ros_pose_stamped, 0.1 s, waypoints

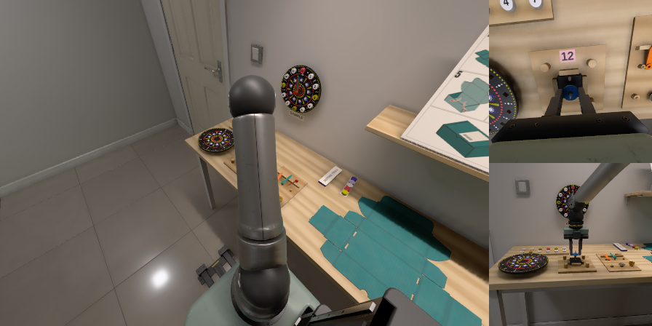R 475 -335 65, 0 -1 -100, -100 -2 0, 30. Base. Camera -7 97 673, 53 -46 -72, -66 -76 0
pose: {position: {x: 0.4755, y: -0.3346, z: 0.0649}, orientation: {x: 0.714, y: -0.700, z: 0.003, w: 0.006}}
gripper: {position: 0.0302}
base: {forward: 0.0000, left: 0.0000, turn_left: 0.000}

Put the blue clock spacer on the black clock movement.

pose: {position: {x: 0.4753, y: -0.3347, z: 0.0473}, orientation: {x: 0.714, y: -0.700, z: 0.007, w: 0.014}}
gripper: {position: 0.0014}
